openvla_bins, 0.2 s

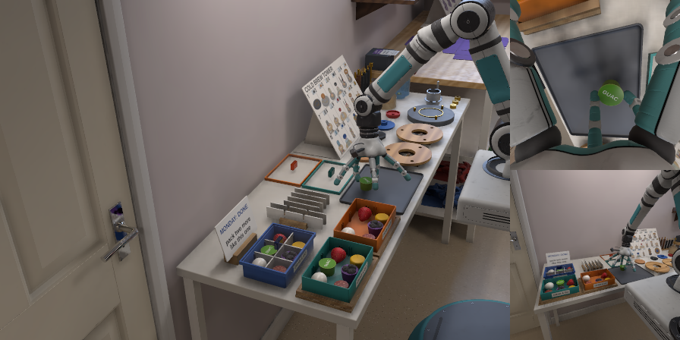R 376 37 1877, 9 96 26, 7 -26 96, 120, tips 0 -119 127, 112 -36 129, 35 49 147, -15 20 156, -112 -36 129. Base. Camera 988, -6 -88 -47

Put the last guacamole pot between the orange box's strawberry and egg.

125 107 112 127 136 133 189 128 128 128 128 128 128 128 128 128 128 128 128 128 128 128 128 128 128
